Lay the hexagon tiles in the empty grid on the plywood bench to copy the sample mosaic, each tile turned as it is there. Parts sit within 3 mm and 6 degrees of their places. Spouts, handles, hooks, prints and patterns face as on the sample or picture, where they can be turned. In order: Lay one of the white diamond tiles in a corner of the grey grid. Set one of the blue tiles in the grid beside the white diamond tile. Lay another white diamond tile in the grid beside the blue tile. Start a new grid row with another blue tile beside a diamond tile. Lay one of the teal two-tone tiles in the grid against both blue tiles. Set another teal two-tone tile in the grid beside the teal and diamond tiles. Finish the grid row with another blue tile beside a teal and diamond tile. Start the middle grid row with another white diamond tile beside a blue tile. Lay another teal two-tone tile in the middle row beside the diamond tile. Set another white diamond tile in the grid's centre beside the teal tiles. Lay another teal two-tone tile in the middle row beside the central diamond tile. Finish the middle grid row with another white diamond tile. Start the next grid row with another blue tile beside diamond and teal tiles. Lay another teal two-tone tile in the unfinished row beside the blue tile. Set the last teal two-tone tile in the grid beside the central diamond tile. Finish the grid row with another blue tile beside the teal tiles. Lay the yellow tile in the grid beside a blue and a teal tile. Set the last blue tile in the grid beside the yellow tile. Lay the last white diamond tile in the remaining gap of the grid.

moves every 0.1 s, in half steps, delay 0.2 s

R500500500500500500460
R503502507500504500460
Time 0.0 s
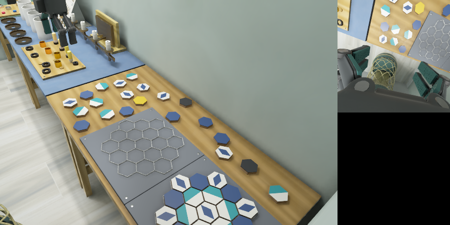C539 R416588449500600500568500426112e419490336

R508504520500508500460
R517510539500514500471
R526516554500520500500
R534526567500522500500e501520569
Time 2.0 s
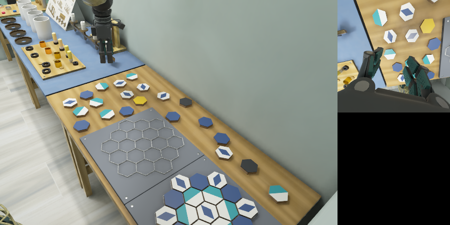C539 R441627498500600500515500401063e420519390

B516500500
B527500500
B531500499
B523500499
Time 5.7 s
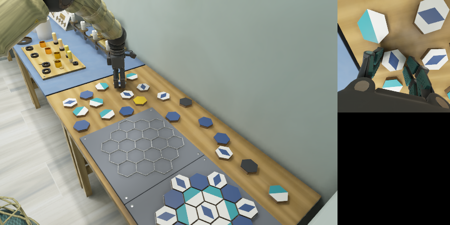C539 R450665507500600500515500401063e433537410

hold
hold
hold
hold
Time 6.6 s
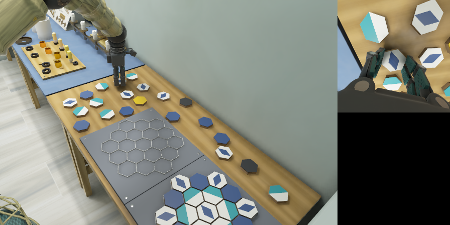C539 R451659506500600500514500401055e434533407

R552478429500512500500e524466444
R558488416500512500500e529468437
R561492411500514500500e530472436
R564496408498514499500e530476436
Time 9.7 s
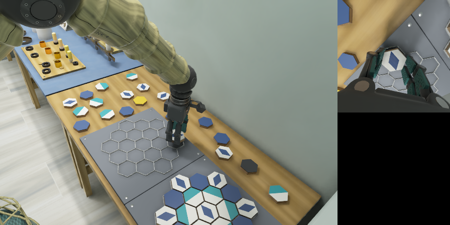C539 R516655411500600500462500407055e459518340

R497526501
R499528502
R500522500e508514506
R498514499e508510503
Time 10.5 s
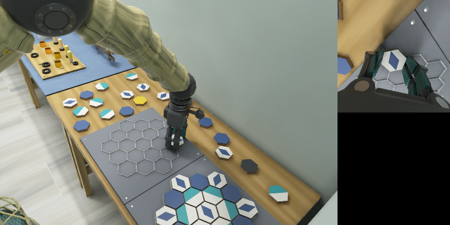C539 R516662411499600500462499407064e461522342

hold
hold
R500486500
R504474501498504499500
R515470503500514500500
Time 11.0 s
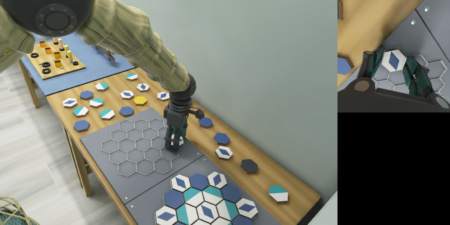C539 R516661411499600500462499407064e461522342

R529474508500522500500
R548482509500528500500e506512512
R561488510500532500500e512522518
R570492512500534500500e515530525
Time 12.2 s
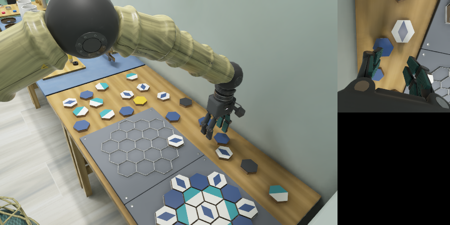C539 R555655418499600500413499451064e469541358

R523516506501516498500
R511508502499508497500
R502502501
hold
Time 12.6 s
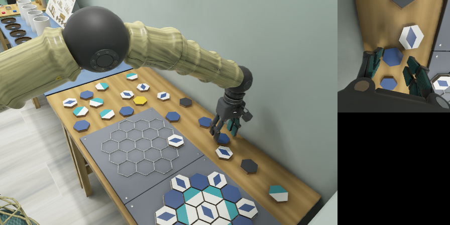C539 R562659419500600500407500464064e470547362

hold
R499510502
R499522502
R499524502
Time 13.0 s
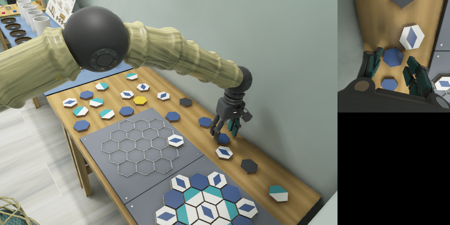C539 R561659420500600500407500464064e471548362

R500518500500500500497
R498510499
R497506501
hold
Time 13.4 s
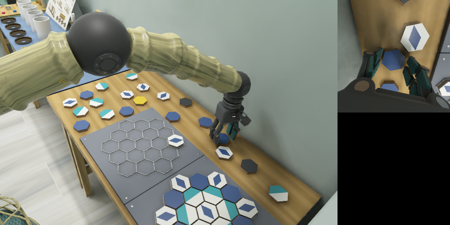C539 R562664420500600500407500464061e471550363

hold
R500498500500500500492
hold
hold
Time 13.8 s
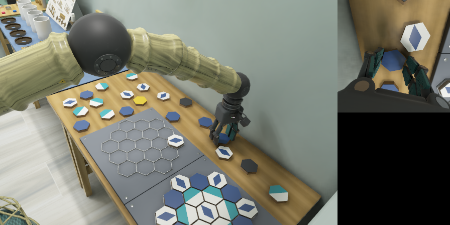C539 R561664420500600500407500464054e471550363

hold
R497480501500498500500
R492464502500496500500
R477456501500488500500
R460460502500478500500
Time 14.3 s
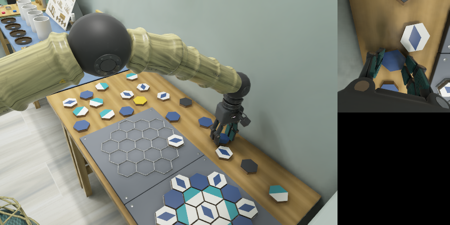C539 R561662420500600500407500463055e470548362

R442470504500470500500
R426478505500468500500e479442471
R413486506500466500500e479444471
R409490505500466500500e475446476
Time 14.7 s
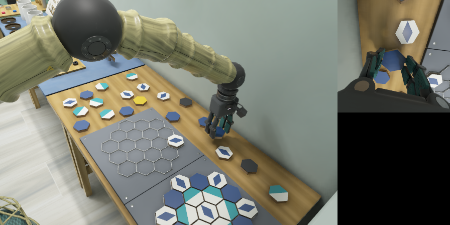C539 R551655420500600500415500447055e466536357

R408494507499468502500e475450480
R408496507499468502500e475456483
R409498505499466502500e477460484
R409502505499466502500e479466485
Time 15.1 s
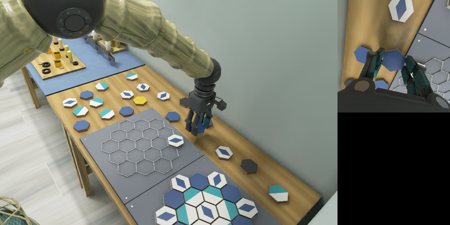C539 R531653422501600500431501427055e460524353

R419504505500466500500
R433508505500468500500
R453510504499476502500
R470512501499484502500
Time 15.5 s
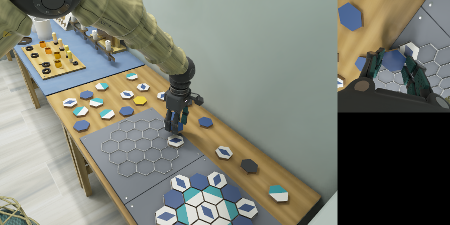C539 R512654423501600500453501412055e456517350

R486508500501492503500
hold
R500498500
hold
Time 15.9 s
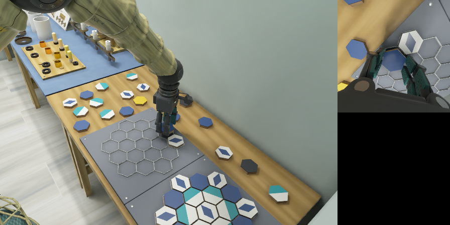C539 R507656423500600500462500407055e456517350

R499500502
R500508500498500499500
R502516501
R502518501
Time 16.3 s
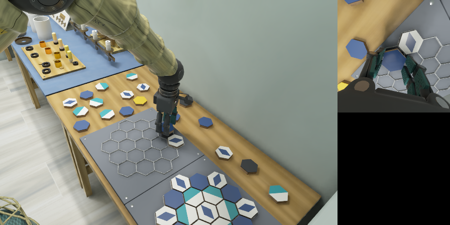C539 R507656423500600500462500407055e456518351

R502514501
R500508500
R497504501500500500509
hold
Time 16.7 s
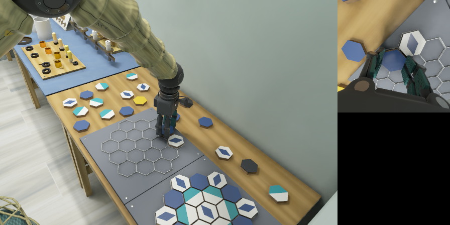C539 R507660423500600499462499407055e457519352

R500500500
hold
hold
hold
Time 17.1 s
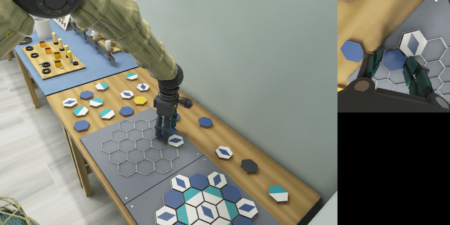C539 R507660423500600499462499407064e457520352

R499486502
R498474506500498500500e496492492
R497470525500486500500e499498497
R497474544500474500500e502506508
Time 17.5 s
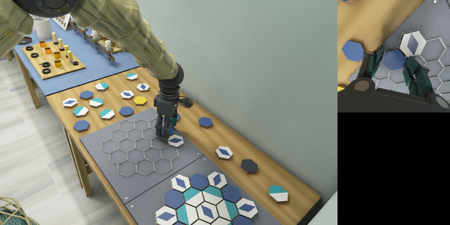C539 R507658424500600499463499407064e457519351

R496482565500468500500e505516525
R494488583500466500500e507526539
R493492598500464500500e509534550
R492496604501464498500e508538559
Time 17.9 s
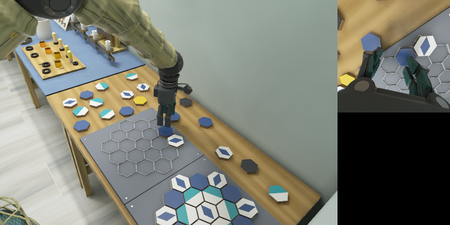C539 R507653437500600499485499401064e457522357

R493500605501464498500e506542562
R493502605500464500500
R493506605502464501500
R493510602503462499500
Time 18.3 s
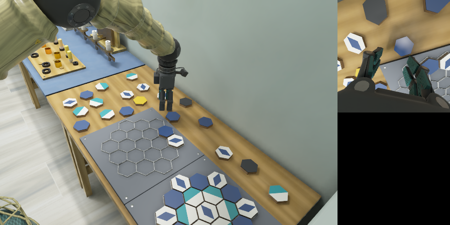C539 R505653460500600499513499401064e459531371

R495512589503462499500
R495516574503466499500
R495518553501474498500e503544534
R497518532501482498500e504532522
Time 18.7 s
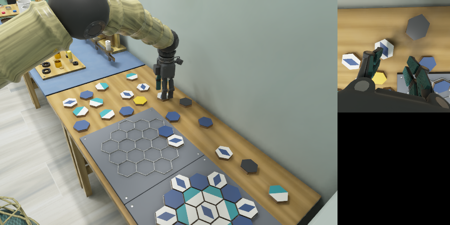C539 R504656480500600500540500408064e458543384

R500512514503490499500
hold
R498498499500500500500
hold
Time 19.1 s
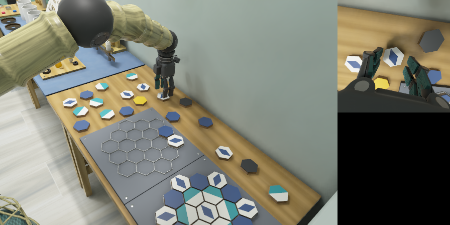C539 R504659485500600500548500412064e459547387

hold
R501512503
R501524503500498500500
R501526503
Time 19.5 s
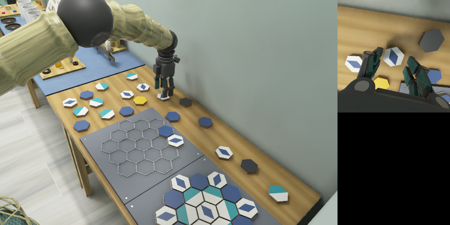C539 R504659485500600500548500412064e459548387

R499520502500500500497
R500512500
R500506500
hold
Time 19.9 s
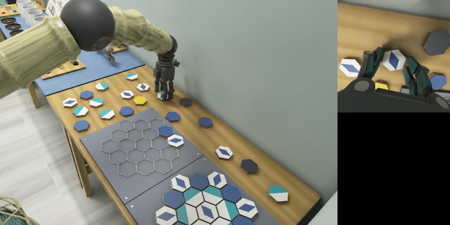C539 R504664485500600500549500413061e459551389

R500498500501500498492
hold
R498498499500500500500
hold
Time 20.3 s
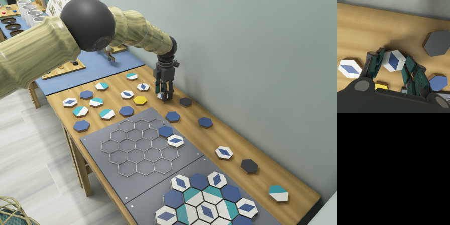C539 R504664485500600500549500413055e459550389

hold
hold
R498482499
R499464494
R497456476500498500500
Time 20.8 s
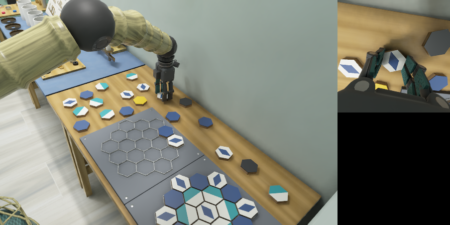C539 R504663485500600500549500413055e459550388

R493462457500494500500e509462452
R492470434500492500500
R491480414500492500500
R489488403499494502500
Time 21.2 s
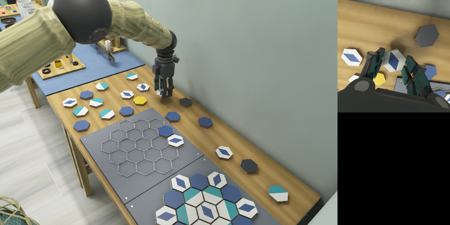C539 R503655476500600500552500415055e460541378

R487492399499494502500e513458414
R488496397500492500500e513464411
R489500396499492502500e507468415
R489504407497492501500e507476427
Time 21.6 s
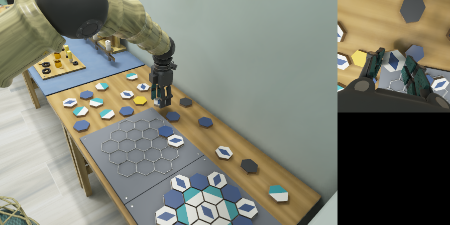C539 R500653454501600501557500418055e462530359

R491508426497492501500
R495512448
R497512466499496502500
R499506484500498500500
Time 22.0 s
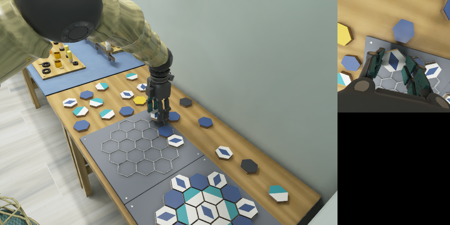C539 R498655437500600500561500421055e464527346

hold
hold
R499498502
R499500502
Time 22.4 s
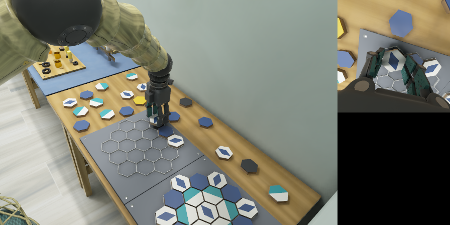C539 R498656435500600500561500421055e464526344

R499508502498500499500
R498516503
R498516503
R500512500
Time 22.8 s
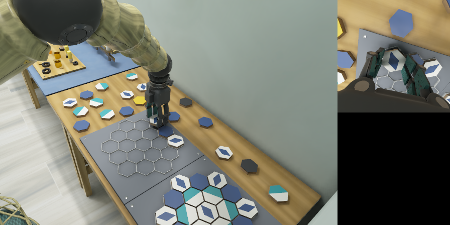C539 R498658435500600500561499421055e464527346

R498508499
R497506501500498500509
hold
hold
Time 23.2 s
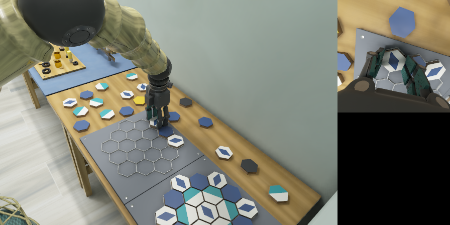C539 R498660435500600500562499421059e464528347

hold
hold
hold
R502486501
R506474502
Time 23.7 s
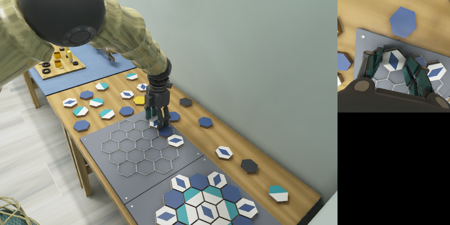C539 R498660435500600500562499422064e464528347

R522470503
R543474505e508512491
R566482509500502500500e517526497
R584488512e520536506
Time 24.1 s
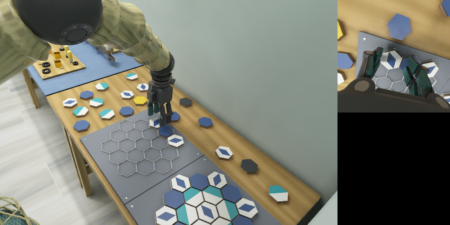C539 R503654436500600500562499422064e465528346

R595494514e523546516
R599498515
R602504517
R602508517
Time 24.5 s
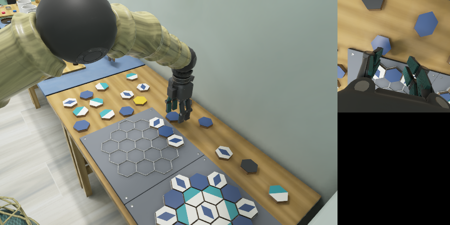C539 R524653439500600499561500421064e469538349

R590514514501500498500
R574518512
R552518509501502498500e514550522
R533518506e511538512
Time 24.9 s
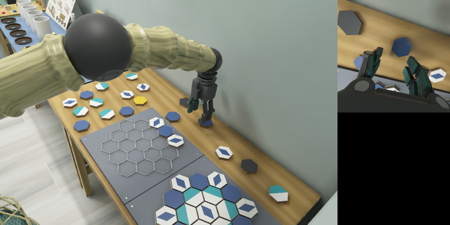C539 R544656442499600500562500421064e473551357

R515512503e503516509
R503502502
hold
hold
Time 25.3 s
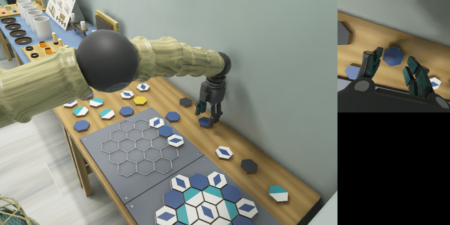C539 R548659443500600500561500421064e475556359

R499512502500498500500
R499524504
R499526504
R499520502500500500497
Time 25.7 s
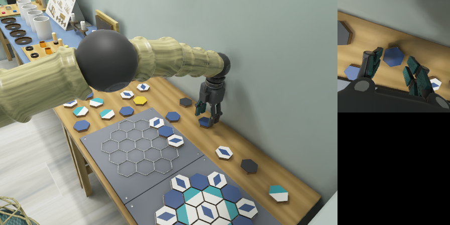C539 R548661443500600500562500421064e475557360

R498510499
R500504500
hold
R499500502
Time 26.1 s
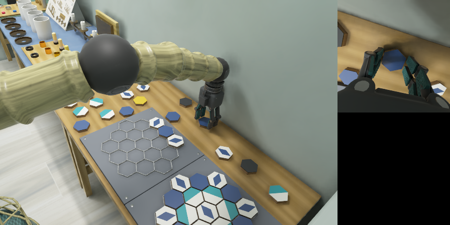C539 R548664443500600500562500421061e475559360

R497500501501500498492
hold
R500498500500500500500
hold
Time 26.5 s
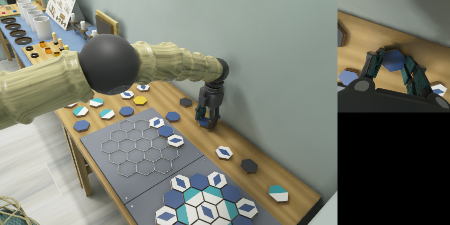C539 R548664443500600500562500421055e475559360

hold
R497498501
hold
R500496500
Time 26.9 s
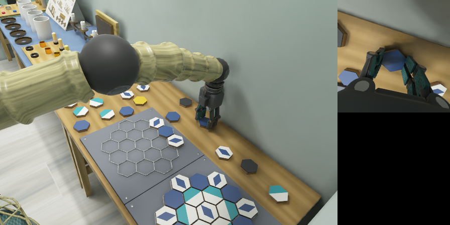C539 R548664443500600500562500421055e475559360

R498480499
R493464495
R484456484
R471460468e497456454
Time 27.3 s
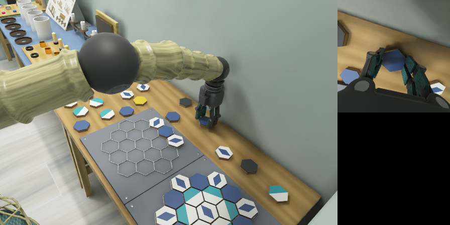C539 R548661443500600500562500421055e475556359

R461470451e495448436
R451480437e493446425
R442486429e490446420
R436490424e487448420
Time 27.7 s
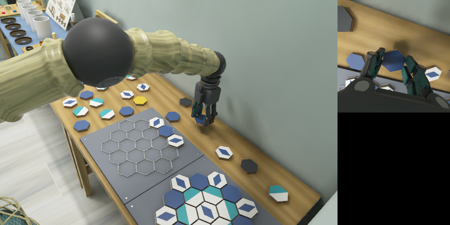C539 R540654433501600500562500421055e473545346

R434494423e485452419
R435496421e484458421
R437500422e482462424
R437502425e481468429
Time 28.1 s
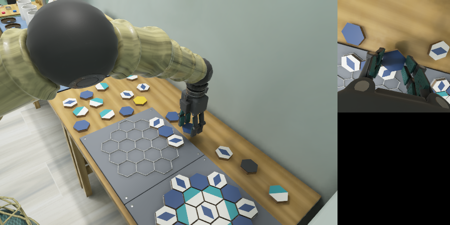C539 R526653416501600501562500421055e470534328

R443506431e483476437
R452508443e486482449
R467510460e491490467
R480512476e497496483
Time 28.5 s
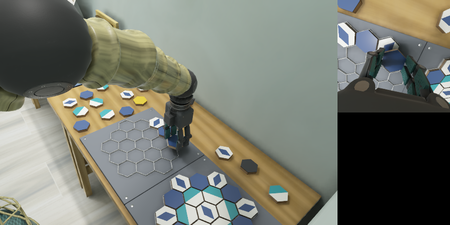C539 R513654401500600501562501421055e466528314

R491508489e499500494
hold
hold
hold
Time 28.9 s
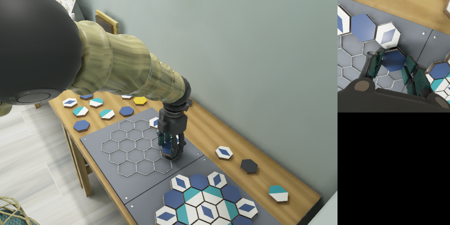C539 R511656397500600501562501421055e465527311

R498508503498500499500
R498516503
R498518503498500499500
R499514502
R500508500
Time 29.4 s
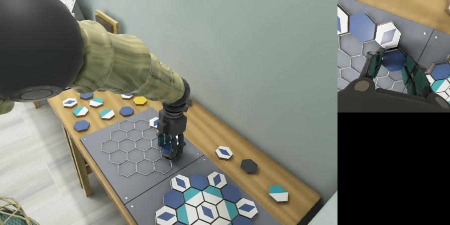C539 R510659398500600500562500421055e466528314

R500502500500500500509
hold
hold
hold
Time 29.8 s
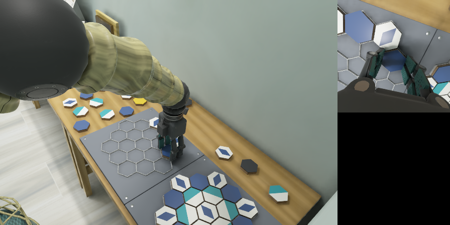C539 R511660398500600499562499421064e466528315

hold
hold
R500488500e499500487
R504476498500498500500
R518470491500494500500
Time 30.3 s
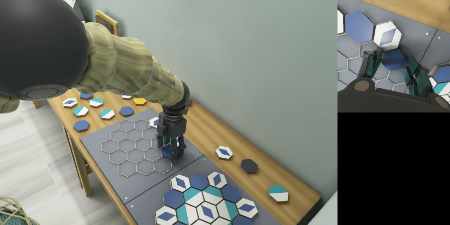C539 R511659398500600499562499421064e466528314

R537472485500492500500
R559480475500488500500
R575488469500486500500e515530471
R585494464500486500500e518538474
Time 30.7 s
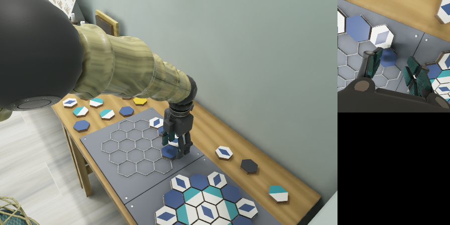C539 R519654394500600500567499425064e466529309

R591496460500486500500e518540481
R591500460500488500500e518540488
R592500462501488498500e519540494
R592500462499486497500e520540499
